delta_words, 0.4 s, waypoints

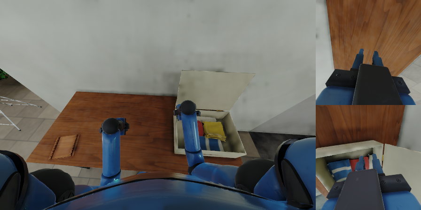R 144 631 381, -2 93 37, -7 -37 93, 25. L -213 642 296, -2 91 40, 4 40 -91, 30. Base. Camera 873, 0 80 60, 100 0 0

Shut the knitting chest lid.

R right 2 near 1 tipaway 0 L right 2 up 1 tipaway 0 B506562516
